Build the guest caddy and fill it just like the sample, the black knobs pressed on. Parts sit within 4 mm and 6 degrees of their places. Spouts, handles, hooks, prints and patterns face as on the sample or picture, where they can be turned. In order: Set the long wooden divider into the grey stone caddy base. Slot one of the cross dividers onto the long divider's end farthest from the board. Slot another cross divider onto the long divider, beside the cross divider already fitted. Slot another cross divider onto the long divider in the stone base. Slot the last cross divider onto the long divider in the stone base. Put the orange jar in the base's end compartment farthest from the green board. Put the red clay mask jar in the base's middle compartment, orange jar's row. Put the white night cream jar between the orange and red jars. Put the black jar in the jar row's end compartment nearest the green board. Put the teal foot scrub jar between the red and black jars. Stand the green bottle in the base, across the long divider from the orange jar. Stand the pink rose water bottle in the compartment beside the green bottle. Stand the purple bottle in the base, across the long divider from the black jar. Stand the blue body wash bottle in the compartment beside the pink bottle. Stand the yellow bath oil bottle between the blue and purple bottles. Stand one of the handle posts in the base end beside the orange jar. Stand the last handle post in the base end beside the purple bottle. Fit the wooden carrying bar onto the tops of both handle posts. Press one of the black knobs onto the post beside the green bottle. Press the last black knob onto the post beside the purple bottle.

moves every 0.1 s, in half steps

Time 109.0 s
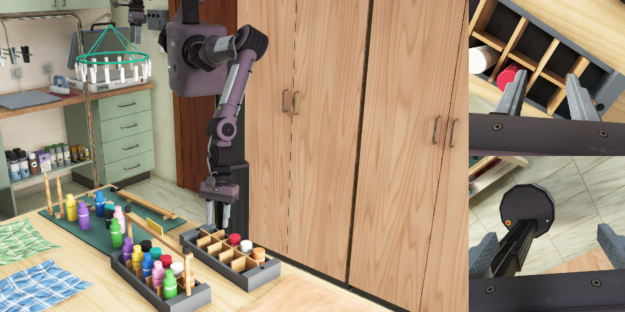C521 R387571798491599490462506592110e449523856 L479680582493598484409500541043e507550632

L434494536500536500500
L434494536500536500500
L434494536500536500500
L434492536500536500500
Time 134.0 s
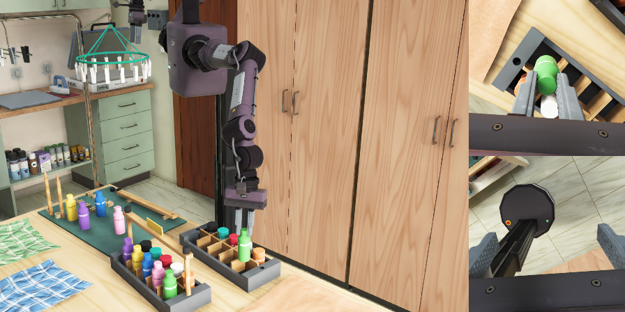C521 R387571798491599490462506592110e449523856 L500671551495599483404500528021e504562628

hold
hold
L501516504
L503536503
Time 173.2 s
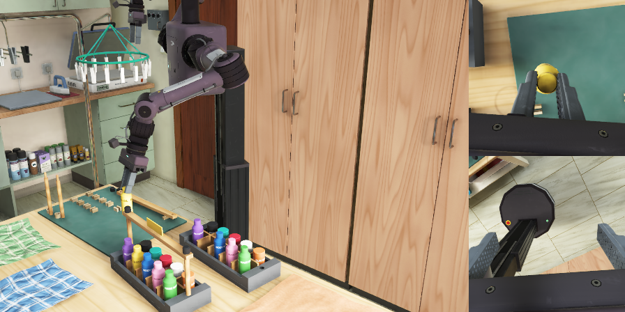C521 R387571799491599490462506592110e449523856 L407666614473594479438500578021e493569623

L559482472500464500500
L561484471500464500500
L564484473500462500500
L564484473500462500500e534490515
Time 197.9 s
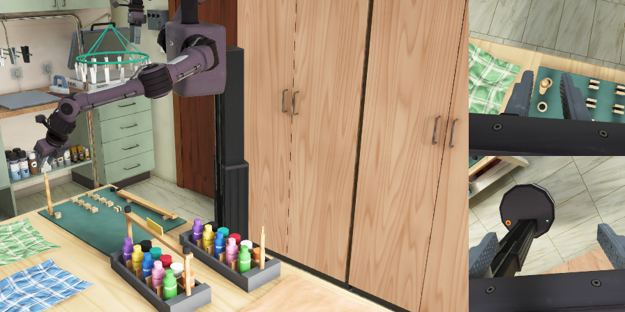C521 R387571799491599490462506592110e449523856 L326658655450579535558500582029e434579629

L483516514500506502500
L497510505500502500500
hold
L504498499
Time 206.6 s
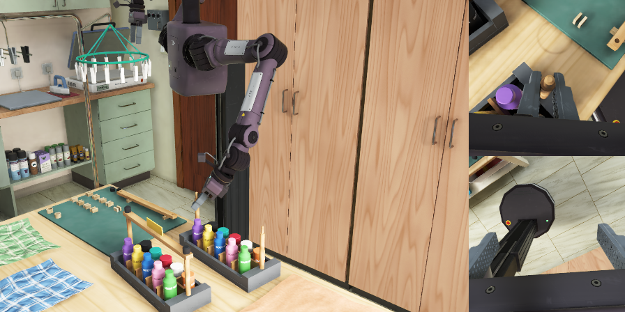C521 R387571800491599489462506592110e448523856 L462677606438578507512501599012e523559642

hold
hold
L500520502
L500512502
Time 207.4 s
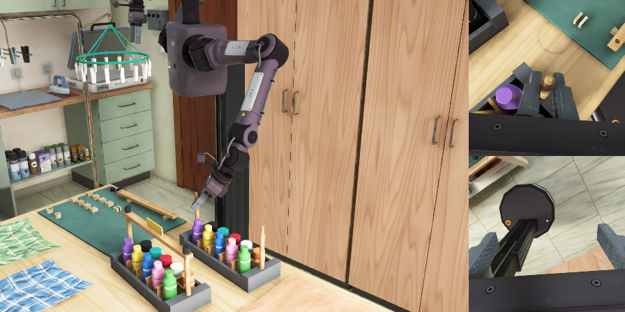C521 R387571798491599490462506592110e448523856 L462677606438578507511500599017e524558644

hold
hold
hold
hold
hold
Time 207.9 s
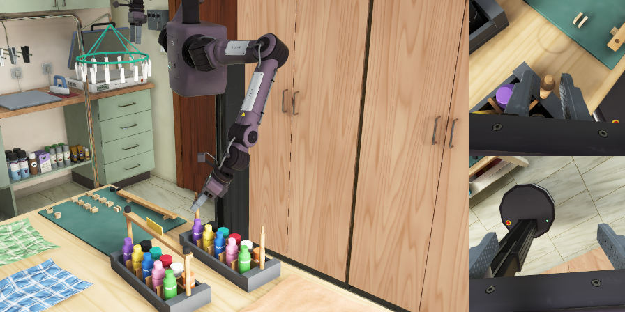C521 R387571799491599490462506592110e448523856 L462677606438578507511500599029e524558644

L501484504
L501470504
L500456502
L499446502
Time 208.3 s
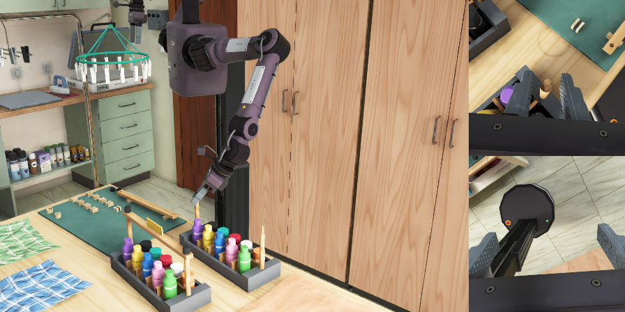C521 R387571798491599490462506592110e448523856 L462669606438578506511501599029e525555646

L499440502
L499442504500498500508
L494446510501490496500e519474537
L485450516501480494500
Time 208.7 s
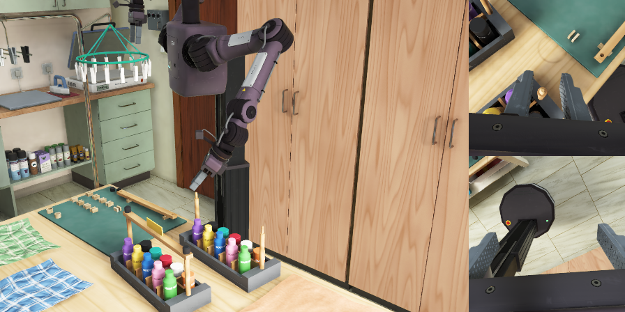C521 R387571798491599490462506592110e448523856 L461657607440580503506500600031e528548653

L478466521500472492500
L477486526500468490500
L475500526502466489500
L475508526502464489500
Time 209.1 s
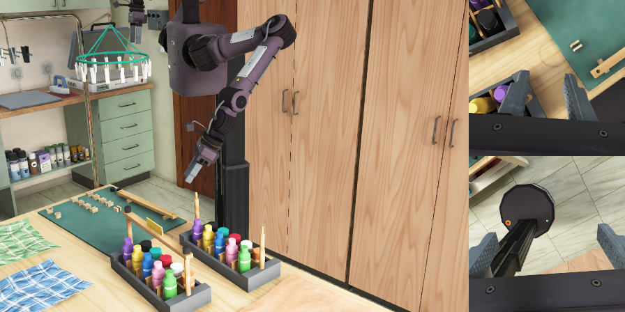C521 R387571799491599490462506592110e448523856 L456655612447584490481500598037e532545659

L477514526501464487500
L478516528504466489500
L478516528506466488500e496518482
L478518530506464488500
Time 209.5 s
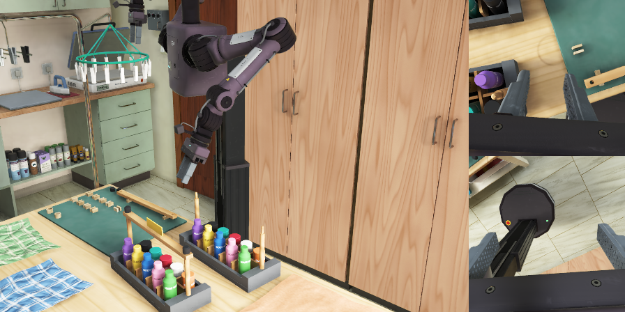C521 R387571799491599490462506592110e448523856 L451658618459589479455500589037e531547658

L478520530506464490500
L478522530506466490500
L476522530506466490500
L476522530508464490500
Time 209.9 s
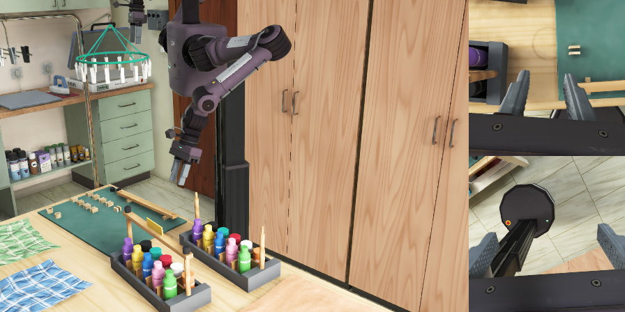C521 R387571799491599490462506592110e448523856 L446663624472593475433500574037e526552648

L479522532508464492500
L479522532508464492500
L479522532511464493500
L479522532511464493500
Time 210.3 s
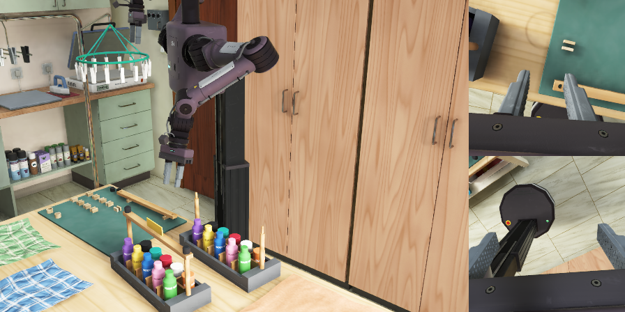C521 R387571799491599490462506592110e448523856 L441668631484596476415500553037e516559636

L479522534511464493500
L477520534511464495500
L477520534511464495500
L477522534511462495500
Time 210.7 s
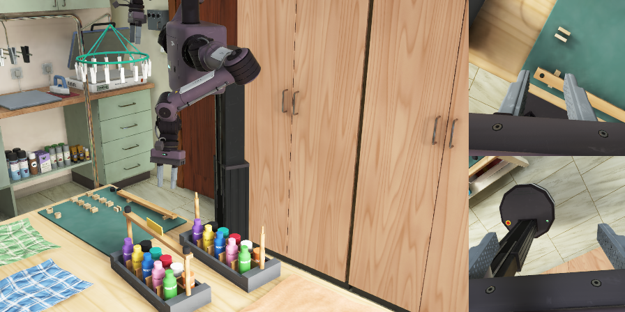C521 R387571799491599490462506592110e448523856 L435673638494598481404500529037e501567626

L477522534512462497500
L477520534512464497500
L478520536512464499500
L478520536512464499500
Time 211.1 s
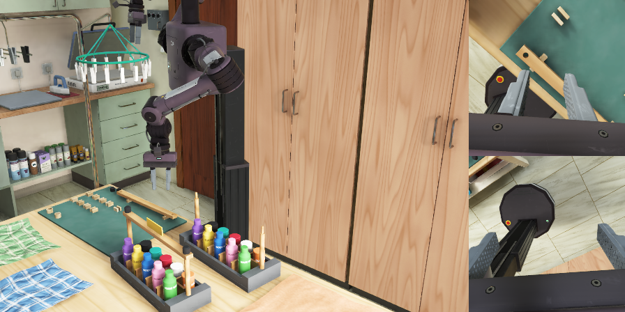C521 R387571799491599490462506592110e449523856 L430678645500599489400500501037e488573622

L477520534510464500500
L475520534511466502500
L475522534513466503500
L475522534513464503500e470512497
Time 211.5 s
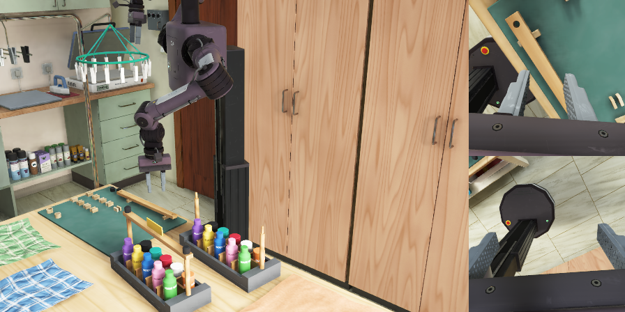C521 R387571799491599490462506592110e449523856 L424683652501600498403500474037e480577621

L473520535512464506500e470506497
L473520535510464506500e471508499
L473522535510466506500e480518501
L473522533512466506500e482520502
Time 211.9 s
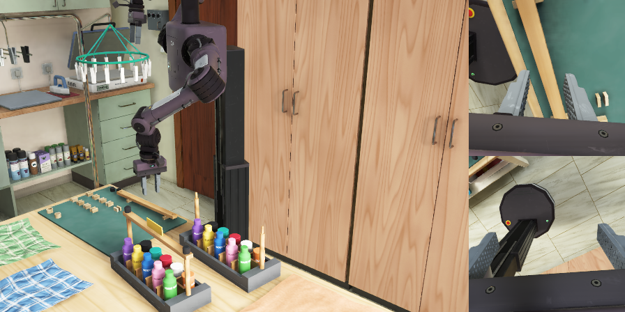C521 R387571799491599490462506592110e449523856 L418689660496600506414500449037e474580620

L473524533512464506500e484516500
L472524531508466508500
L478522528508470506500
L481522523506476507500
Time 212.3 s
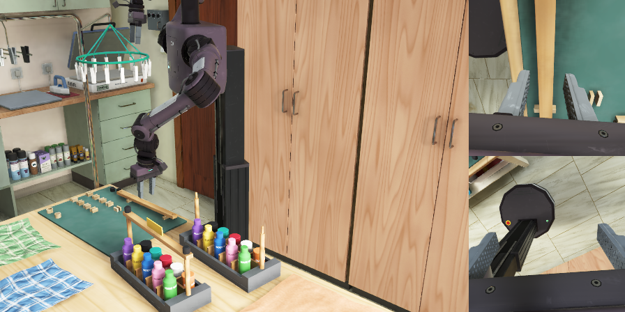C521 R387571799491599490462506592110e449523856 L412694666490599511429500430037e470583621

L488522517503484505500
L494518510503490503500
L499510504
hold
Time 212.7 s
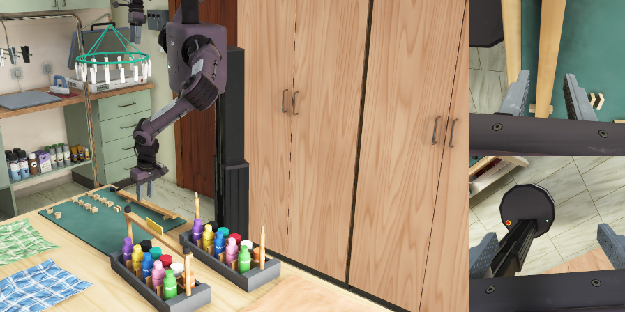C521 R387571799491599490462506592110e449523856 L411697668487598512434500425037e469586621

hold
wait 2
L502512501
L502526501
L502528501
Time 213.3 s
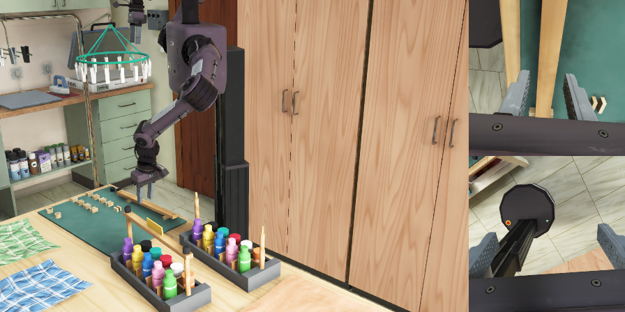C521 R387571799491599490462506592110e449523856 L411701668487598512434500425037e467588622

L502522500
L502512501
hold
hold
L502498500500500500474
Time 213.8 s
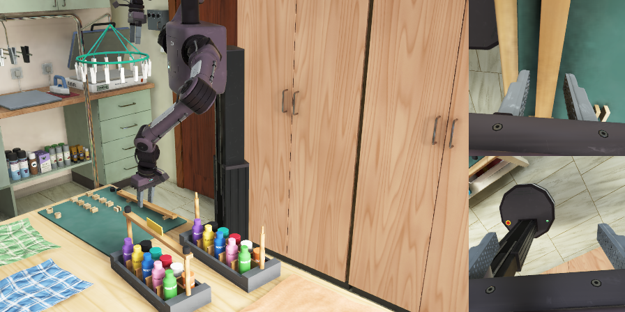C521 R387571799491599490462506592110e449523856 L411703668487598512434500425037e467589622

hold
hold
hold
hold
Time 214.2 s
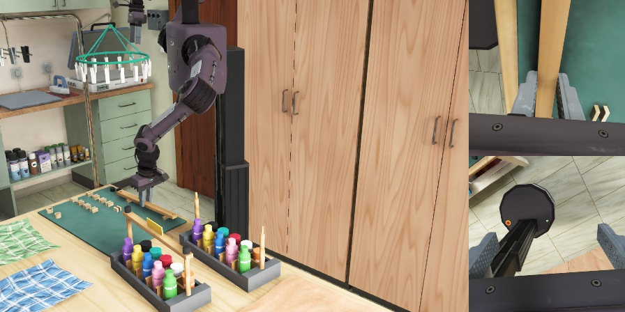C521 R387571799491599490462506592110e449523856 L411703667487598512434500425020e467589622

hold
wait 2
L502486501
L502470501
L502450500
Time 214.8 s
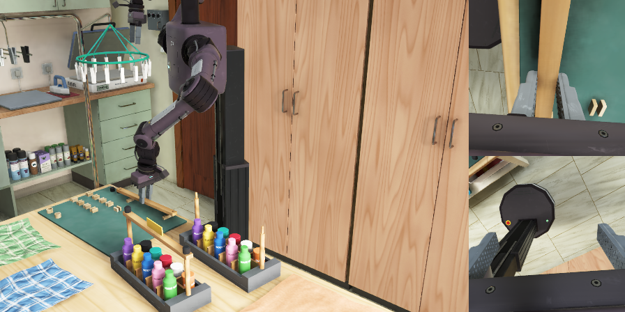C521 R387571799491599490462506592110e449523856 L411697667487598512434500425020e469586621

L504430499
L505410497
L510398491
L517396484
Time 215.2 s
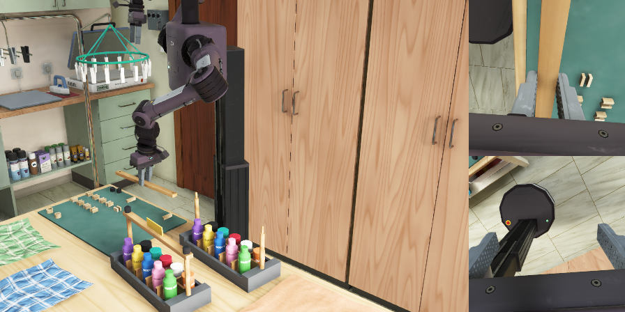C521 R387571799491599490462506592110e449523856 L412679666486598512434500425020e476579621

L523398476500502500500
L533406466
L544418453500502498500
L557442437500504498500
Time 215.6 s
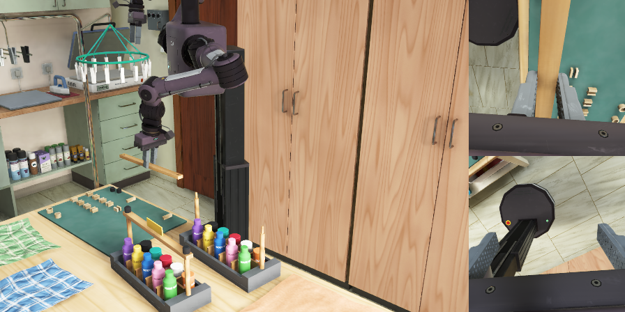C521 R387571799491599490462506592110e449523856 L420660657487598512432500426020e492570623

L565468425500504500500
L570486420500504500500e586476544
L572496420
L570500420500502500500
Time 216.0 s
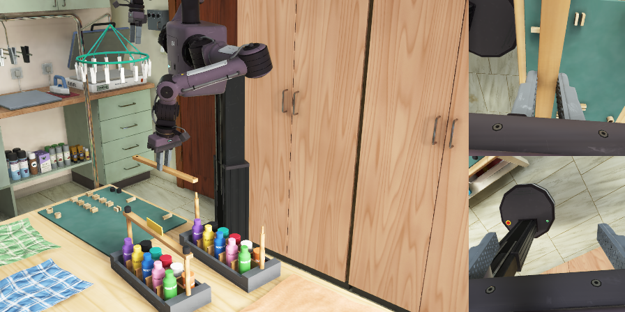C521 R387571799491599490462506592110e448523856 L435657639487598512430500428020e511564632

L572500420500504500500
L572498420
L572498420498504500500e531486530
L572498420e524494523
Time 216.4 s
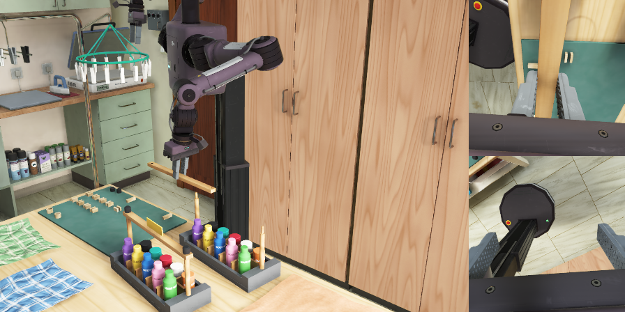C521 R387571799491599490462506592110e448523856 L451657620487598513428500430020e520559640

L572498420500504500500
L572498420500504498500
L572498420498504499500
L570498420
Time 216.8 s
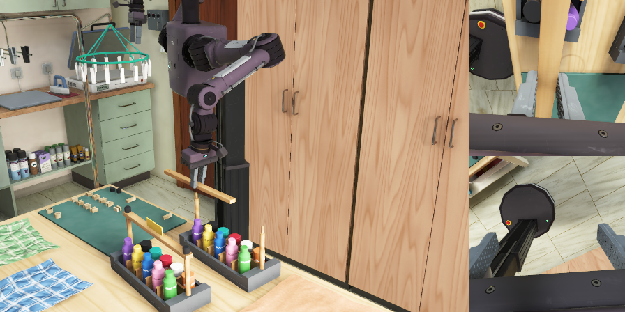C521 R387571798491599490462506592110e448523856 L467657602488598513426500432020e522557642

L570498420500504500500e487500487
L570498422e481506482
L566500423498504500500
L560500433
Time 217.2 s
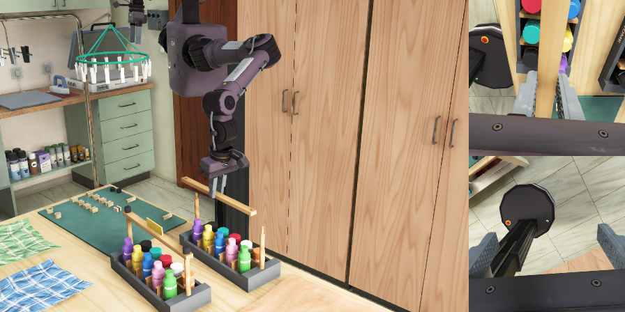C521 R387571798491599490462506592110e448523856 L482657584488598514424500435020e518557638

L551502445498502499500
L535506463
L520510481
L509506494
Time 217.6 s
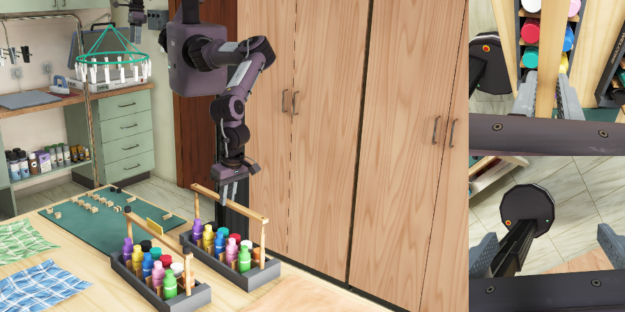C521 R387571798491599490462506592110e448523856 L488659577489598513424500435020e513558634

hold
hold
L500510502500502500500
L500522502
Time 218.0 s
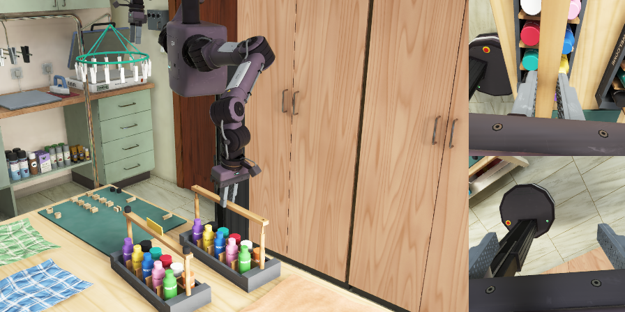C521 R387571799491599490462506592110e448523856 L488661577489598513423500436020e512559634

L500526502
L500526502
L500524502
L500518502
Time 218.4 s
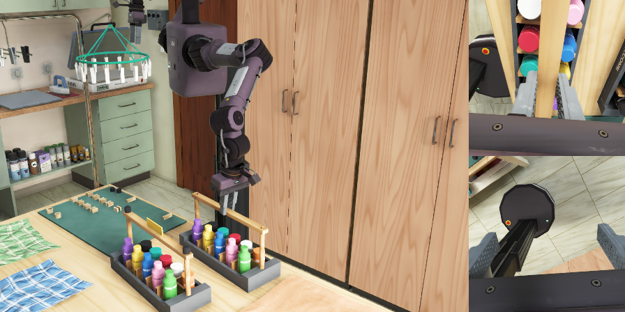C521 R387571798491599490462506592110e448523856 L488667577489598513424500435020e510561632

L500508502
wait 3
L500500502500500500517
hold
hold
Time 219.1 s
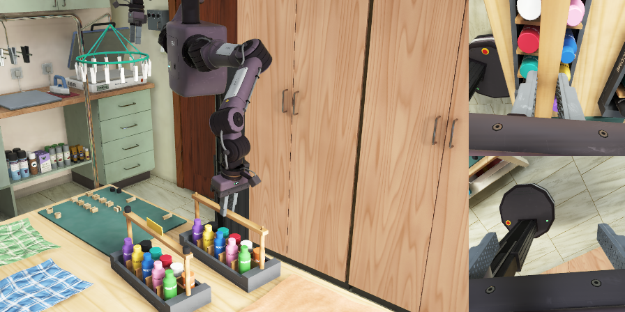C521 R387571799491599490462506592110e448523856 L488668577489598513424500436020e510561632

hold
hold
L501498504
hold
